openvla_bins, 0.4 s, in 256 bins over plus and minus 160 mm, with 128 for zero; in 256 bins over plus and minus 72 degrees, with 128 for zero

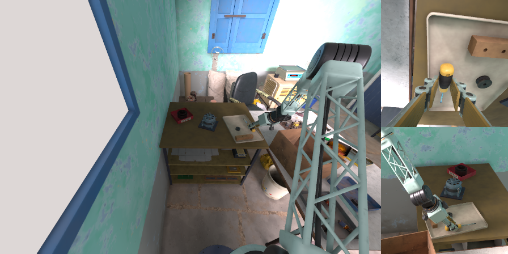R 562 -5 1213, -18 26 95, -98 1 -19, 32. Base. Camera 837, 0 -75 -66

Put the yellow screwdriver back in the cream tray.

128 129 129 128 128 128 75 128 128 128
